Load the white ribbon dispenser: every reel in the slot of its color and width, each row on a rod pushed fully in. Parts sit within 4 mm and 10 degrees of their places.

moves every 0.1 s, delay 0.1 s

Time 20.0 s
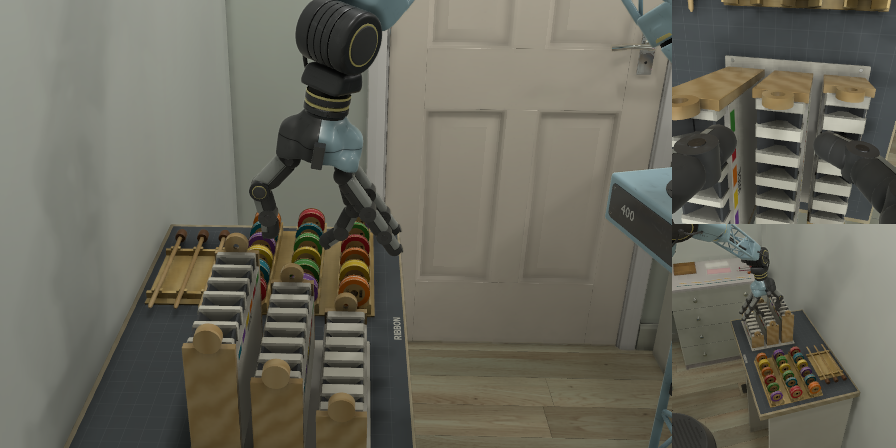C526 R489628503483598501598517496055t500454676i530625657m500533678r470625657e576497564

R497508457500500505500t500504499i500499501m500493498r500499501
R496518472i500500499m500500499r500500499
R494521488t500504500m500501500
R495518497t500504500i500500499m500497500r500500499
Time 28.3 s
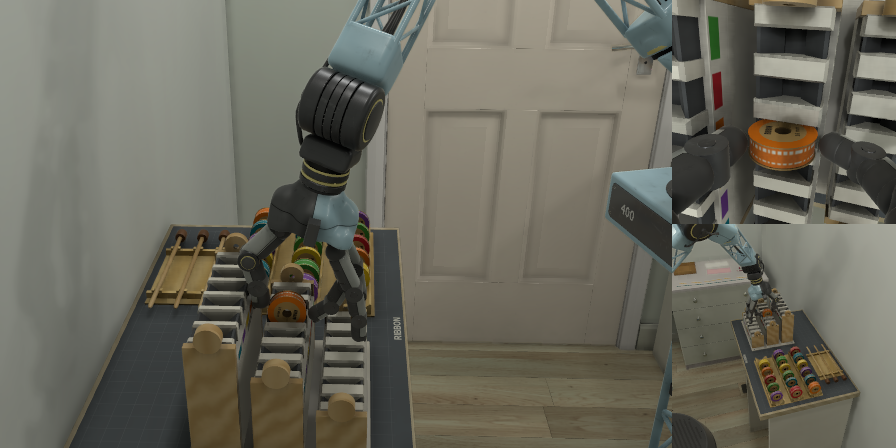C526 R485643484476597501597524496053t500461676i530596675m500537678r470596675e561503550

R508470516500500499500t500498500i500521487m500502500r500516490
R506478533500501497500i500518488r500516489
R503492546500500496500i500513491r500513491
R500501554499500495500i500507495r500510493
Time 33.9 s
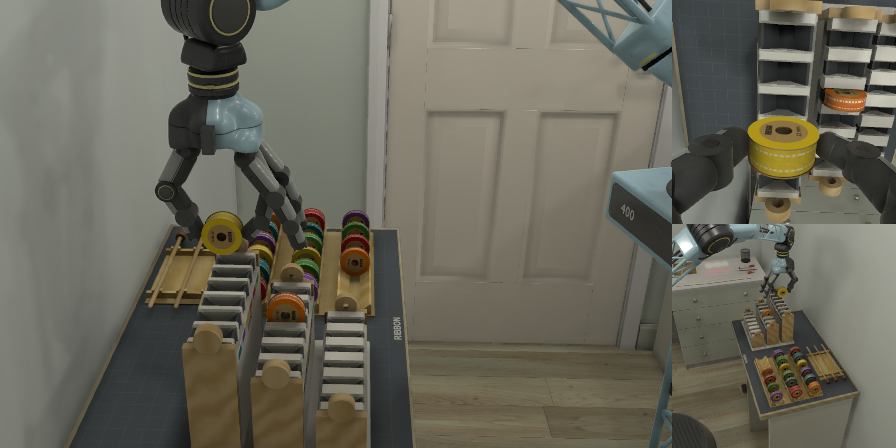C526 R463616482500600501600500496046t500463675i530595676m500533678r470598675e549515552

R499522492
R500518497
R501510500
hold
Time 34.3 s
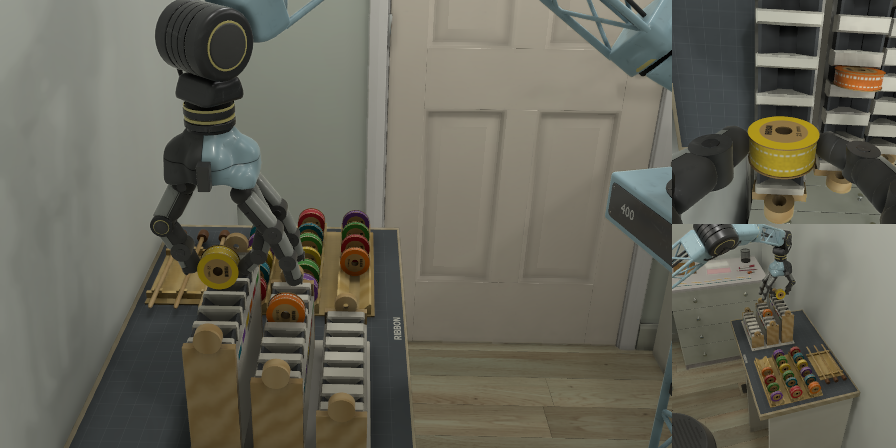C526 R463624476500600500600500496046t500463675i530595676m500533678r470596676e545518548

R500500501
hold
hold
R500504500
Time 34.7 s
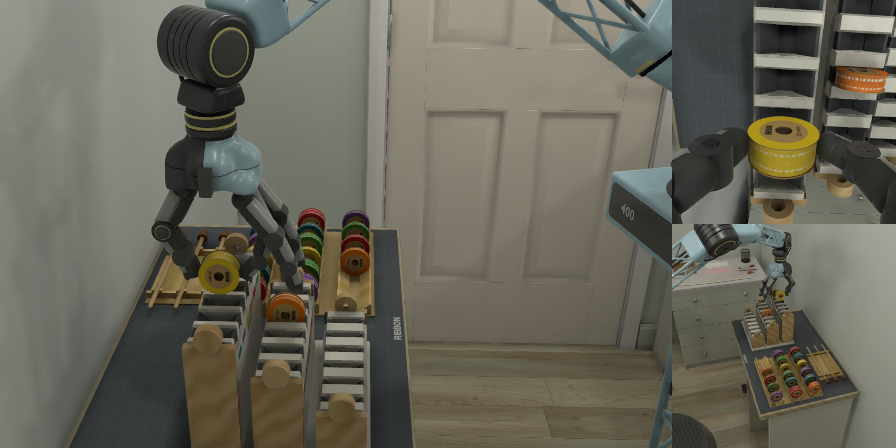C526 R463625476500600500600500496046t500463675i530595676m500533678r470596676e545518548

R500509500
R500513500
R500514500
R500512500
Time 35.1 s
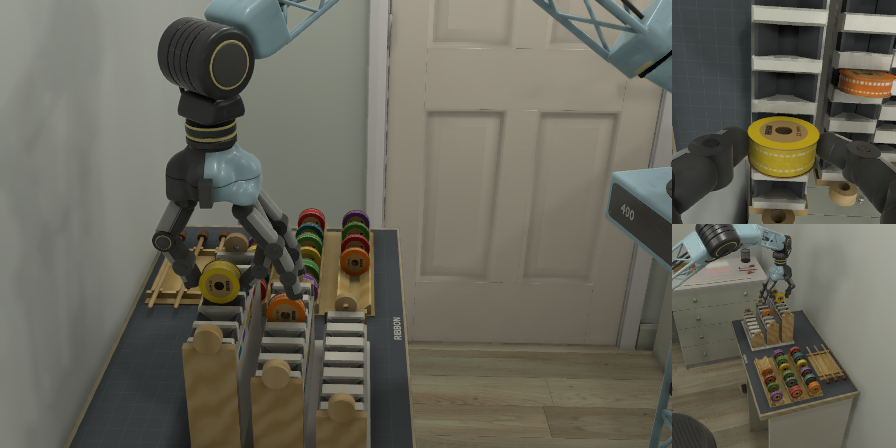C526 R463629476500600500600500496046t500463675i530595676m500533678r470596676e544520548

R500510499t500506499m500490498r500499500
R500507499t500502500m500497500
Rt500499500m500501500r500501500
R500501500r500501500
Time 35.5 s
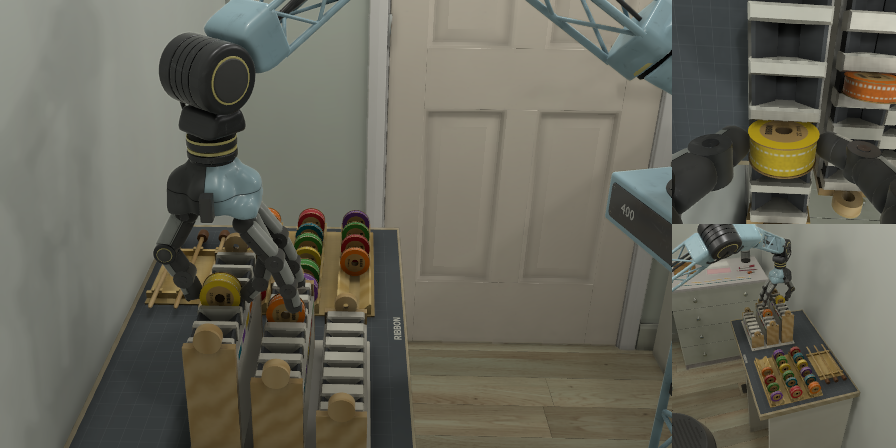C526 R463633476500600500600500496048t500463676i530595676m500534679r470595676e543521548

Rt500499500
Rt500499500m500501500
Rt500497500m500502500
R500499500
R500493500t500498500
R500485502t500500501i500514493m500501500r500514492
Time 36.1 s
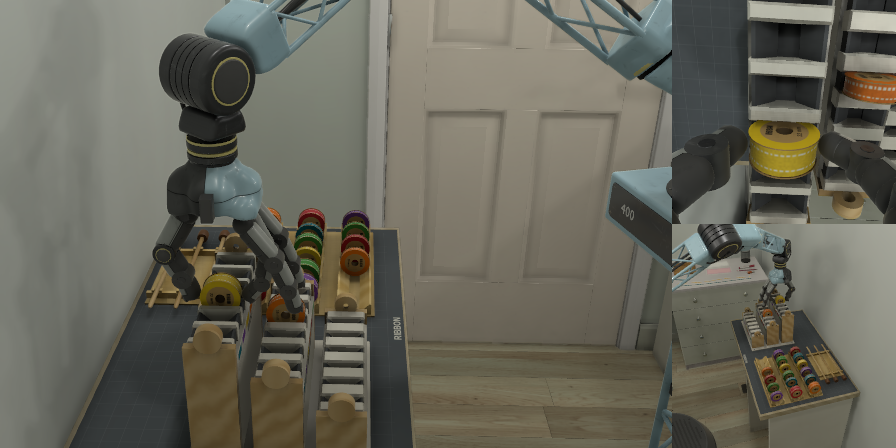C526 R463633476500600500600500496053t500460676i530595676m500536678r470596676e543522548

R501474508t500501500i500520489m500501500r500519489e510491507
R501468517t500499500i500522486m500502500r500522486
R501476534i500515489r500515490
R502490547i500511492r500510492
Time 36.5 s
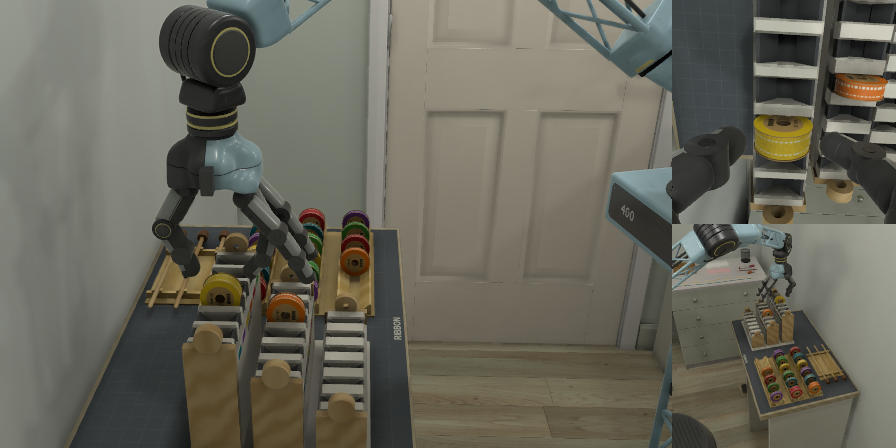C526 R463624479500600500600500496054t500460676i530613666m500538678r470614666e547518551

R502499554i500507495
R503500555r500503497e517497531
R503500554i500501499r500502498e517498530
R503501554e517498528
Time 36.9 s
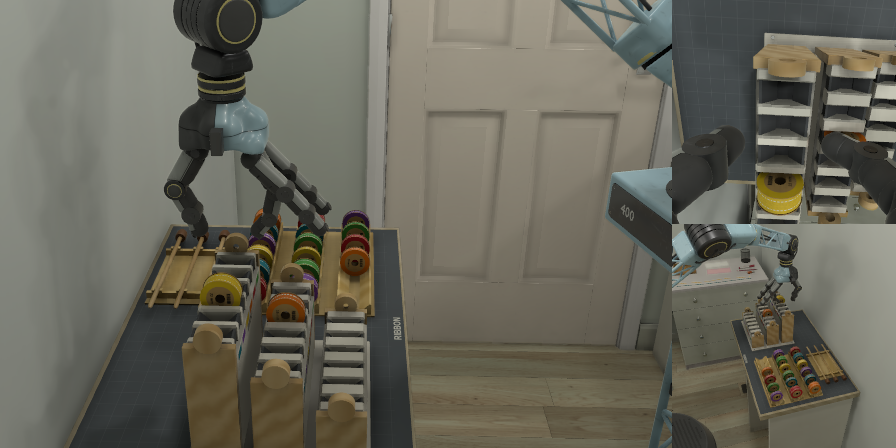C526 R464621500500600500600500496056t500459676i530624658m500539678r470623658e554514562

R506504553i500502498e518498527
R511507551e520498526
R520514546i500504496e522496524
R528520539e524494523
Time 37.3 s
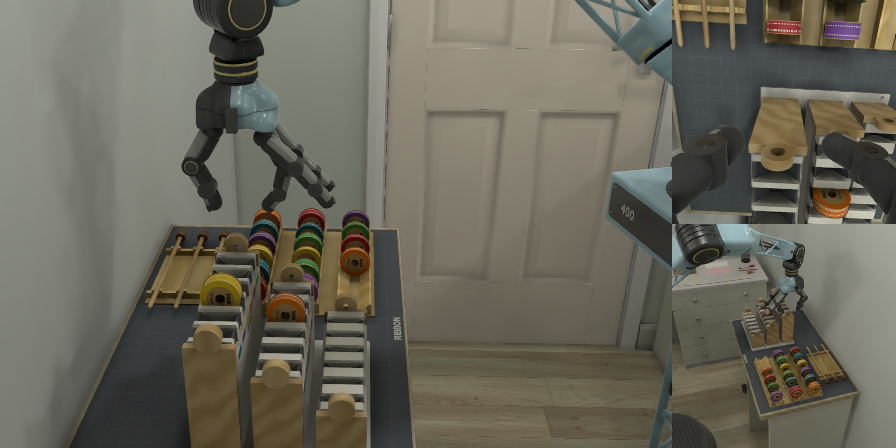C526 R466622520500600500600500496056t500459676i530622660m500539678r470624657e562514574

R533524534e524494521
R535525532e524495519
R536526531e523496518
R536526531i500504496e523497518
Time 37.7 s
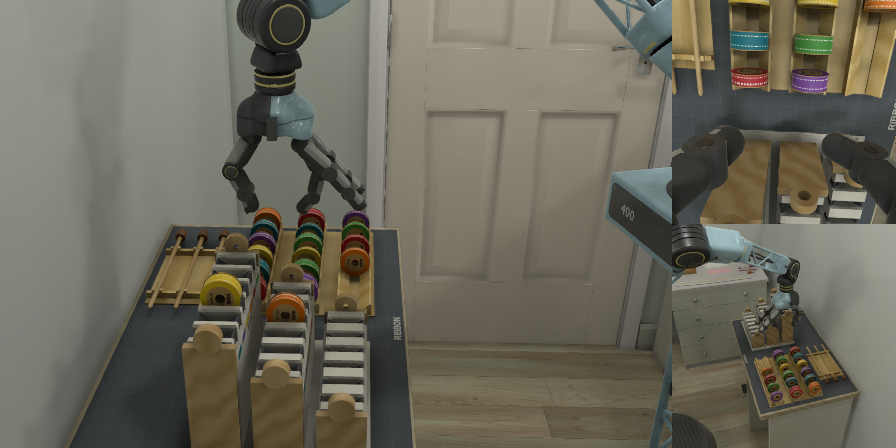C526 R479632538500600500600500496056t500459676i530622659m500539678r470624657e573511583

R535526532e522498517
R535526532e521499517
R535526531e521499516
R535527530e519501515
